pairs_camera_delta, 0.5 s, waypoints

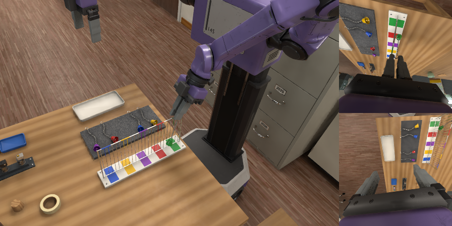R -255 -255 830, -5 70 71, 66 56 -50, 94. L 23 3 868, -44 79 43, 54 62 -57, 12. Camera 806, 5 -70 -71

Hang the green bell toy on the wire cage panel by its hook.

R: position x=+0 y=+0 z=+0 | L: position x=+1 y=-1 z=+2 rotation rx=+0.0 ry=+0.1 rz=+0.0 grip=-3
